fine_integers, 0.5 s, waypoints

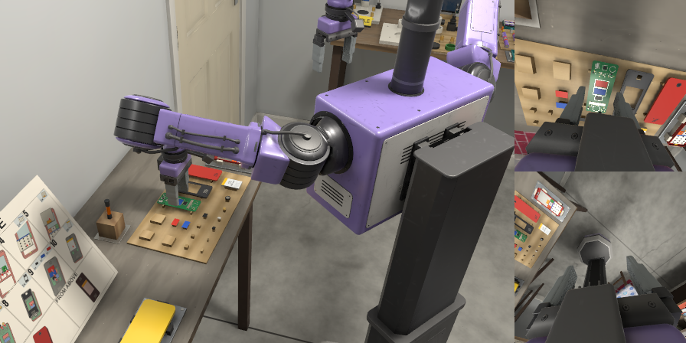R 400 -139 357, 0 0 -100, 0 -100 0, 94. L 485 297 46, 0 0 -100, 61 -79 0, 55. Base. Camera -523 771 962, 64 -47 -61, -57 -82 3
40037,-13852,35705,-31410,6,5,9400,48462,29734,4571,29750,10091,-11,5456,0,0,0

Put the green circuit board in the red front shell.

40048,-13849,35698,-31413,7,5,9400,48395,29725,2530,29738,10105,-9,5456,-5,-2,1
